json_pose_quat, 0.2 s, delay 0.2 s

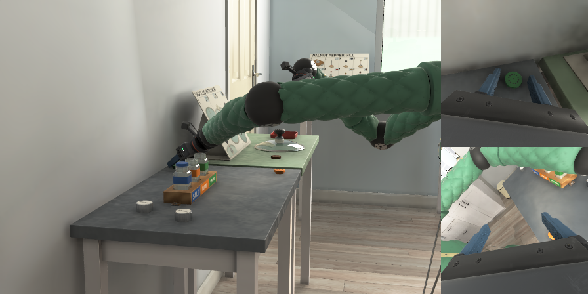R 650 -48 1006, -9 87 -49, 91 -13 -39, 110. L 1060 37 783, 78 -24 -57, -30 -95 0, 58. Camera 112 1831 1188, 39 -90 -17, -92 -40 -1
{"right": {"position": [0.650, -0.048, 1.006], "rotation": [0.444, -0.709, -0.490, -0.245], "gripper": 0.110}, "left": {"position": [1.060, 0.037, 0.783], "rotation": [0.068, 0.877, -0.134, 0.457], "gripper": 0.058}}

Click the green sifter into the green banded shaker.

{"right": {"rotation": [0.444, -0.710, -0.490, -0.244]}, "left": {"position": [1.060, 0.038, 0.784], "gripper": 0.007}}
